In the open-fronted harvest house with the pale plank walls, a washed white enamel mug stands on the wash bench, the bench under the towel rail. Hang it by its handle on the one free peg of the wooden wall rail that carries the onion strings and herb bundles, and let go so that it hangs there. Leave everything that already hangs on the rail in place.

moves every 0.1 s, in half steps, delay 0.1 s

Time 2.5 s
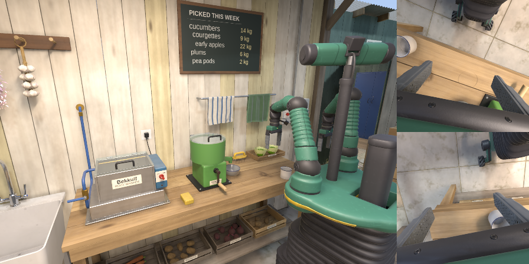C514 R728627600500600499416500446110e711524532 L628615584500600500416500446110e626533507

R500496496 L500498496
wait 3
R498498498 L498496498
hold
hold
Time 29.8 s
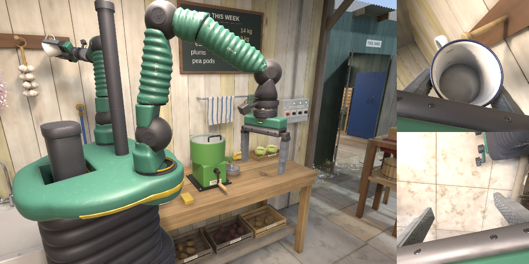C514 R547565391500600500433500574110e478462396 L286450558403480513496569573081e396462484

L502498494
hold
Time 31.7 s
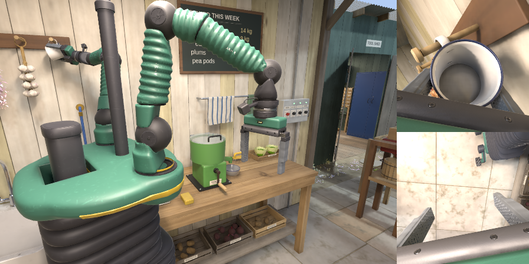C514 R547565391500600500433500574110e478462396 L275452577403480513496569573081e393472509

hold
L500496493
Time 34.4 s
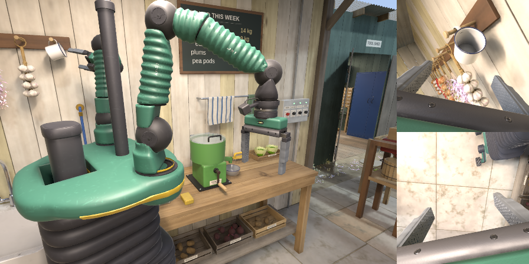C514 R547565390500600500433500574110e477462396 L316464564403479514496569573110e399462480

hold
hold
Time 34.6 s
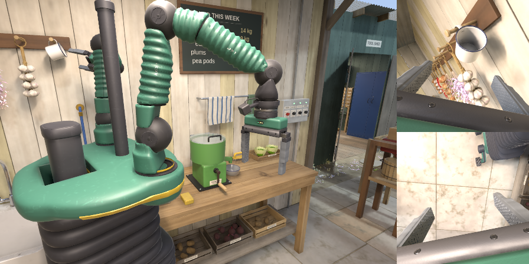C514 R547565390500600500433500574110e477462396 L317465564403479514496568573110e399462480

hold
L497498498
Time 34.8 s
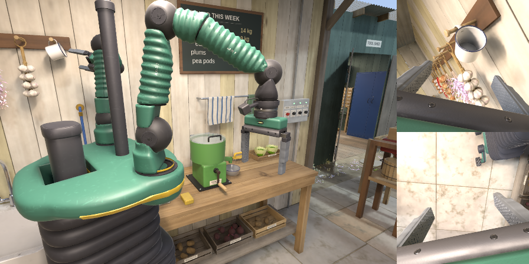C514 R547565391500600500433500574110e477462396 L317465564403479514495568573110e399462480

L496498499
hold
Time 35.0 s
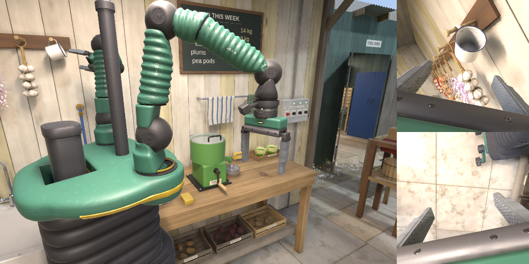C514 R547565391500600500433500574110e477462396 L317465564403479513495568573110e399462480

hold
hold
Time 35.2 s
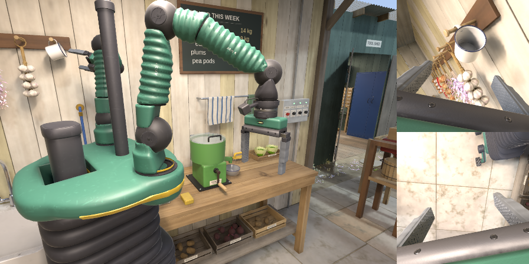C514 R547565391500600500433500574110e477462396 L316465564403479513495568573110e399462481

L498498496
hold
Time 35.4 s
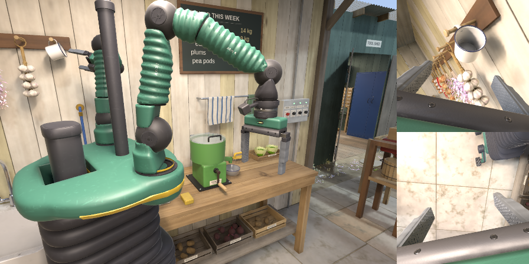C514 R547565391500600500433500574110e477462396 L316465564403479513495568573110e399462481

hold
hold
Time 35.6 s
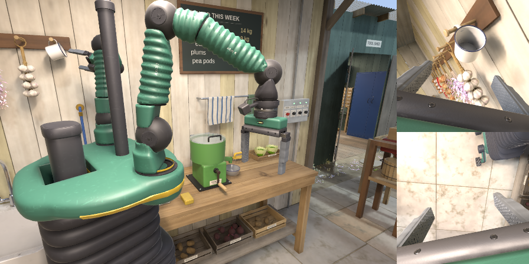C514 R547565391500600500433500574110e477462396 L316465564403479513495568573110e399462481

hold
hold
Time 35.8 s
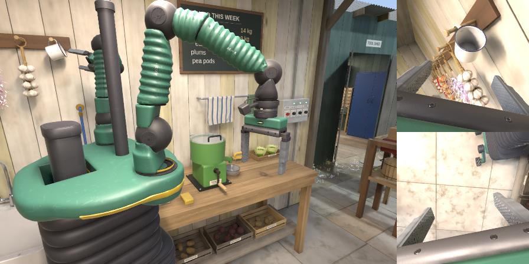C514 R547565391500600500433500574110e477462396 L316465564403479513495568573110e399462481

done
